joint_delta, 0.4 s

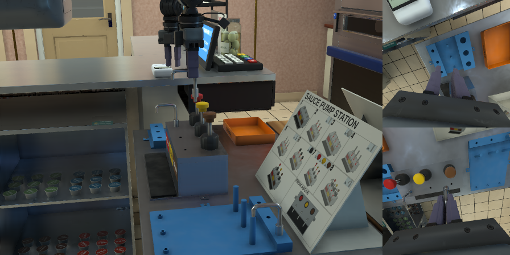R joints 108 24 -112 115 -70 9 0, 411 -93 328, 0 0 -100, -1 -100 0, 9. L joints 112 65 -129 112 -69 2 14, 416 384 275, 0 0 -100, 86 -51 0, 26. Torso joints 580. Base. Camera 217 -1286 561, 15 94 -31, 99 -16 -2

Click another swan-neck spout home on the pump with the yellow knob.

R411386490457531422572497 L499500500500501500500500 B500500500
